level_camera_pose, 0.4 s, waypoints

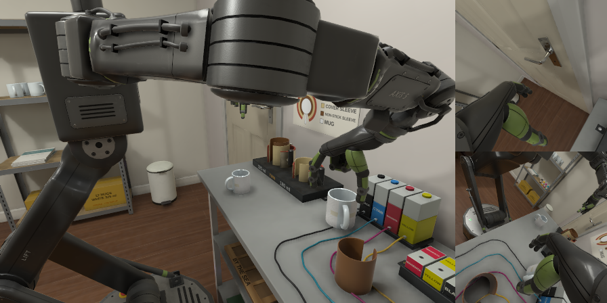R 208 244 450, 1 100 1, -63 0 77, 77, tips 15 1 124, 24 93 125, 6 93 125, -10 40 66, -21 39 60. L 57 196 1073, -1 100 1, -8 1 -100, 93, tips 15 7 124, 24 -101 125, 6 -101 125, -10 -40 66, -21 -39 59. Base. Camera 394, -2 32 95, 100 5 0
R552561362501600501437500577077t500500500i500500500m500500500r500500500l500500500 L514549518499600501492501400093t500500500i500500500m500500500r500500500l500500500 B500500500

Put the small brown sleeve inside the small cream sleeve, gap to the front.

R553567342501600500425500566077 L514549518499600501492501400094t500501500m500499500l501500500
